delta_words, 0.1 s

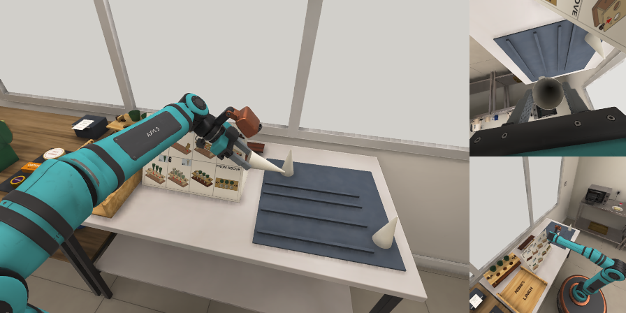R 43 470 599, 74 67 -8, 16 -5 99, 55. Camera 700, 0 61 79, 100 -1 0

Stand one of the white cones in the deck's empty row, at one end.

R left 28 up 67 away 25 tipnear 1 ccw 4 tipleft 7 close 4
